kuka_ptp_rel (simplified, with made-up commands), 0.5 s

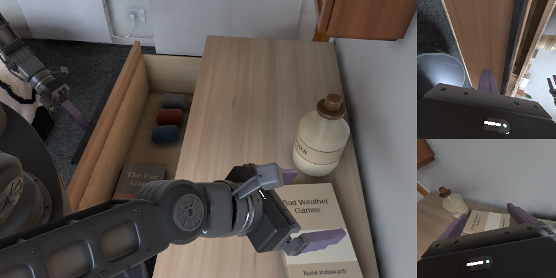R joints -38 -44 -67 136 74 -17 48, 458 -487 456, 83 -17 -53, -20 -98 0, 110. L joints 68 44 14 129 39 35 101, 311 198 173, 26 -78 -57, 18 -54 82, 0. Torso joints 540. Camera 150 -638 944, 40 54 -74, 80 -60 -1

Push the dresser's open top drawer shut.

R: PTP_REL {A1 -0.10, A2 0.03, A3 -0.09, A4 -0.07, A5 -0.03, A6 -0.01, A7 0.03}
L: PTP_REL {A1 -4.87, A2 4.80, A3 4.44, A4 -1.24, A5 5.67, A6 -6.57, A7 1.61}
L: GRIP(0.2)
